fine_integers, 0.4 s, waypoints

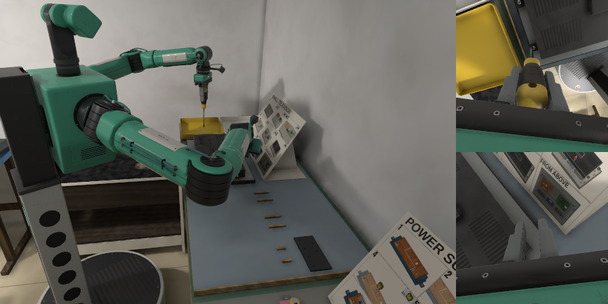R 587 -348 138, 62 36 -70, 50 -87 0, 18. L 655 66 257, 0 -1 -100, -85 -53 0, 33. Base. Camera -192 -1115 684, 58 68 -45, 77 -64 3
58714,-34828,13782,-26293,-7019,-11059,1801,65469,6637,25733,27413,-15264,67,3257,0,0,0

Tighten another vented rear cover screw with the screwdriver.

58712,-34793,13793,-26291,-7025,-11061,1801,68148,5286,25781,31239,-2709,69,0,3,-1,0
